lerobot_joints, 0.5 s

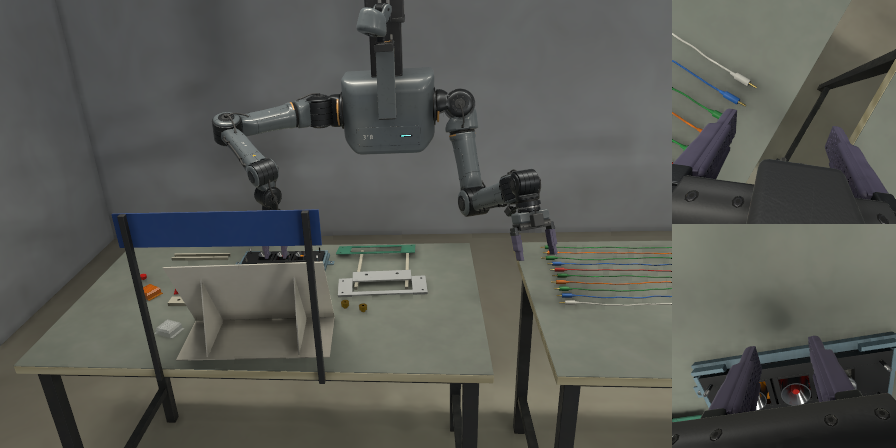R joints 91 65 -109 109 -73 -5 -48, 417 -370 90, -1 0 -100, 0 -100 0, 50. L joints 19 6 20 105 -4 -99 3, 553 434 150, 39 15 -91, 34 -94 0, 94. Torso joints 428. Base. Camera 2129 103 958, -90 -14 -40, -12 99 -7
{"right_j1.pos": 90.7, "right_j2.pos": 65.3, "right_j3.pos": -108.8, "right_j4.pos": 108.6, "right_j5.pos": -72.8, "right_j6.pos": -4.9, "right_j7.pos": -47.9, "right_grip.pos": 53, "left_j1.pos": 18.7, "left_j2.pos": 5.9, "left_j3.pos": 20.4, "left_j4.pos": 104.6, "left_j5.pos": -4.2, "left_j6.pos": -99.4, "left_j7.pos": 2.7, "left_grip.pos": 100, "t1.pos": 428.2, "forward.pos": 0.0, "left.pos": 0.0, "turn_left.pos": 0.0}

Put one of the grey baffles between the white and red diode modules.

{"right_j1.pos": 89.7, "right_j2.pos": 53.9, "right_j3.pos": -108.4, "right_j4.pos": 73.8, "right_j5.pos": -71.9, "right_j6.pos": 5.2, "right_j7.pos": -69.1, "right_grip.pos": 53, "left_j1.pos": 18.7, "left_j2.pos": 5.9, "left_j3.pos": 20.4, "left_j4.pos": 104.5, "left_j5.pos": -4.2, "left_j6.pos": -99.3, "left_j7.pos": 2.7, "left_grip.pos": 100, "t1.pos": 429.0, "forward.pos": 0.0, "left.pos": 0.0, "turn_left.pos": 0.0}
